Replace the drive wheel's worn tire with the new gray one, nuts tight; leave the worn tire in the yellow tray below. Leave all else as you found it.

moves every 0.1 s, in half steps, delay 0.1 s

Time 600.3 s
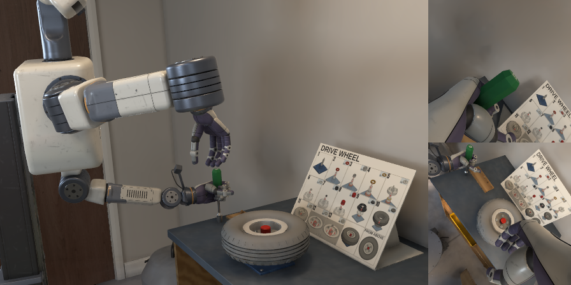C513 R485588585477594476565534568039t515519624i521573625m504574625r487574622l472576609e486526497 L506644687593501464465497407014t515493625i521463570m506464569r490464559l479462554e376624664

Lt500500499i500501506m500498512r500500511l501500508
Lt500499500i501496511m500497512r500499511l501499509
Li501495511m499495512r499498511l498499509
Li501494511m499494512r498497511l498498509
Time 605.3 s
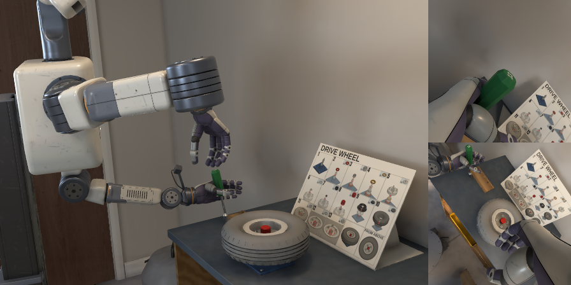C513 R485588585477594476565534568039t515519624i521573625m504574625r487574622l472576609e486526497 L506644687593501464465498407067t515494625i522411628m504413626r486412624l469412609e376624665

Li499519499m500512501r501517499l501518501
Li499516499m500513500r502514499l504517500
Li499516498m501514499r501514499l504513498
Li499511498m501514498r501511498l503508498
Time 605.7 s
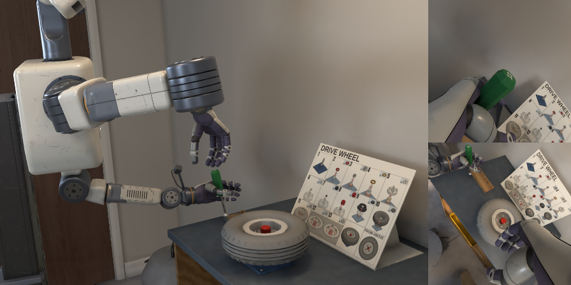C513 R485588585477594476565534568039t515519624i521573625m504574625r487574622l472576609e486526497 L506644687593501465465498407047t515493625i522434627m503428628r487433623l470435611e376624665

Lm501513498
hold
Lr500501500
hold
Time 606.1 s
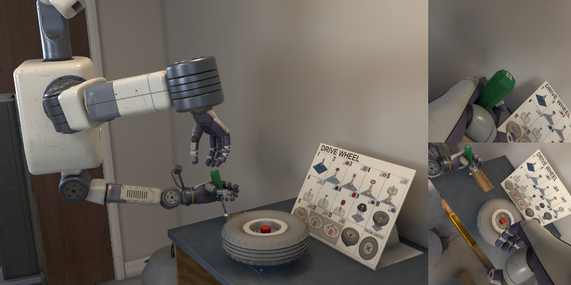C513 R485588585477594476565534568039t515519624i521573625m504574625r487574622l472576609e486526497 L506644687593501465465498407035t515493625i521443625m504443626r487442621l472440609e376624665

hold
L502500499
L505500497
L509500498
